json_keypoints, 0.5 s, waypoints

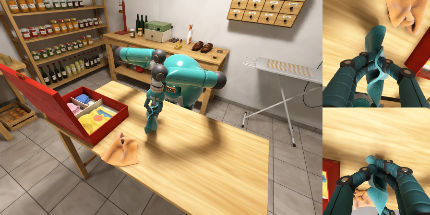R 421 36 191, -1 0 -100, -29 96 0, 0, tips 0 -8 145, 12 5 147, -12 4 146. L 575 98 184, 3 -12 -99, 36 -93 12, 0, tips 0 9 146, 12 -5 147, -12 -7 148. Base. Camera 1093 425 714, -69 -37 -63, -51 86 5
{"right": {"points": [422.0, 36.2, 310.6, 423.5, 26.8, 190.5, 417.7, 45.9, 190.6], "thumb": [0.0, -8.5, 145.4], "index": [11.5, 5.0, 146.9], "middle": [-11.5, 3.9, 146.3]}, "left": {"points": [572.3, 112.2, 303.3, 579.1, 89.1, 185.3, 571.9, 107.6, 183.0], "thumb": [0.0, 9.3, 146.3], "index": [11.5, -5.0, 147.0], "middle": [-11.5, -7.3, 148.0]}, "base": [0.0, 0.0, 0.000]}

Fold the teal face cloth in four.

{"right": {"points": [428.1, 23.3, 327.9, 431.1, 14.6, 207.8, 422.0, 32.4, 207.9], "thumb": [0.0, 11.1, 135.4], "index": [11.5, -11.5, 138.7], "middle": [-11.5, -11.6, 138.2]}, "left": {"points": [568.5, 120.5, 321.3, 576.1, 102.0, 202.6, 565.9, 119.2, 200.9], "thumb": [0.0, -12.5, 134.8], "index": [11.5, 11.3, 138.7], "middle": [-11.5, 10.7, 139.1]}}
